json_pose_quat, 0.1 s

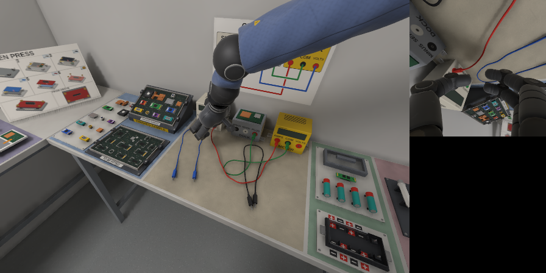R 632 288 85, 36 34 -87, -88 43 -20, 24, tips 0 -24 159, 15 23 160, -15 23 160. Camera 130 39 528, 67 36 -65, 47 -88 0
{"arm": {"position": [0.632, 0.288, 0.085], "rotation": [0.252, -0.531, 0.808, 0.042], "gripper": 0.024, "thumb": [0.000, -0.024, 0.159], "index": [0.015, 0.023, 0.160], "middle": [-0.015, 0.023, 0.160]}}

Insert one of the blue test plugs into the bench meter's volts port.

{"arm": {"position": [0.611, 0.286, 0.086], "rotation": [0.253, -0.657, 0.711, 0.006]}}
